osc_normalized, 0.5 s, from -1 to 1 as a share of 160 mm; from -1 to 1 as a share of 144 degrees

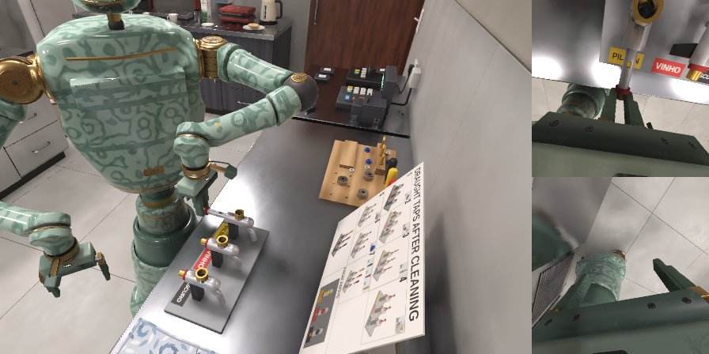R 327 -249 822, 0 0 -100, 0 -100 0, 110. L 355 87 987, 0 0 -100, 69 -73 0, 14. Base. Camera 959 -31 1561, -71 35 -61, 43 90 2

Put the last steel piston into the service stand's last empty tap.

[0.000, 0.000, 0.000, 0.000, 0.000, 0.000, -1.00, 0.182, 0.178, -0.005, 0.000, 0.000, 0.000, 0.85, 0.000, 0.000, 0.000]
